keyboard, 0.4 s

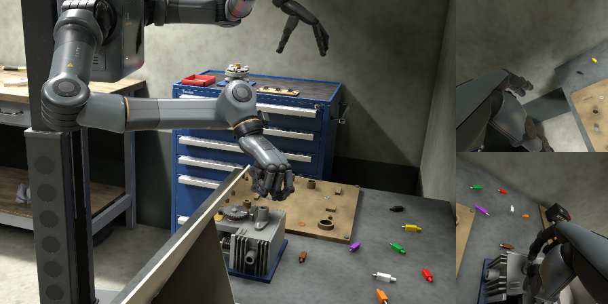R 104 419 947, -4 99 -11, 68 -6 -73, 2, tips 17 32 108, 25 57 110, 6 45 64, -14 42 57. L 211 160 1391, 0 100 0, -100 0 9, 96, tips 17 13 122, 29 -106 123, 6 -107 125, -18 -107 121. Base. Camera 522, 1 32 95, 100 -4 0

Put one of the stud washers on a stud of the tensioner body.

R> a4 f11 s10 x2
